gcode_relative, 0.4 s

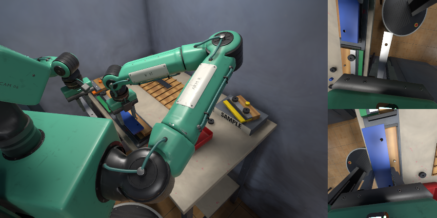R 395 -43 81, 0 0 -100, 77 -64 0, 49. L 406 146 118, 0 0 -100, -77 64 0, 21. Base. Camera -114 -359 652, 70 21 -68, 21 -97 -9

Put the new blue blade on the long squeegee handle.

T1 G91 G1 X-2.0 Y-0.3 Z-6.9 A0.0 B0.0 C0.0 S39.5
T2 G91 G1 X0.3 Y-0.1 Z-0.1 A0.0 B0.0 C0.0 S12.2
